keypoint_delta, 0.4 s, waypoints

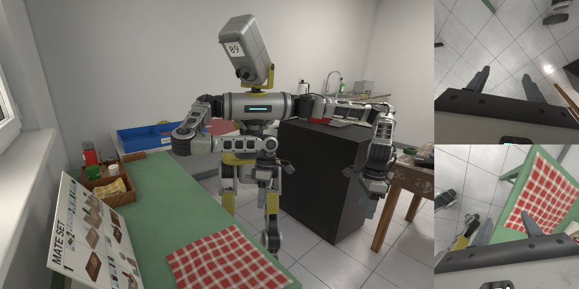R 156 455 634, -9 97 -25, -32 -26 -91, 61. L 517 474 613, -3 100 -8, 33 9 94, 70. Base. Camera 592, 0 35 94, 100 1 0

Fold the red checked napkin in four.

R501500499500500501500500501 L501500501498501498498499498 B524497357
